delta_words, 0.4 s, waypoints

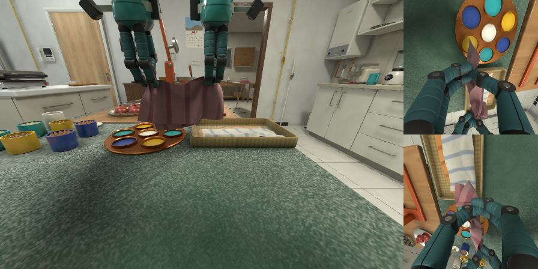R 26 -5 341, 0 97 24, 1 24 -97, 0, tips 0 14 137, 12 8 141, -12 22 145. L -113 2 319, 1 97 23, 1 -23 97, 0, tips 0 5 141, 12 -5 143, -12 -4 146. Base. Head 0 22. Camera 180, 0 38 93, 100 0 0

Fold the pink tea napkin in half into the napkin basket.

R right 47 up 3 away 53 tipaway 4t500512489i500492496m500479492 L right 47 up 1 away 53 tipaway 4t500477486i500516491m500526485 B500500500 E501499
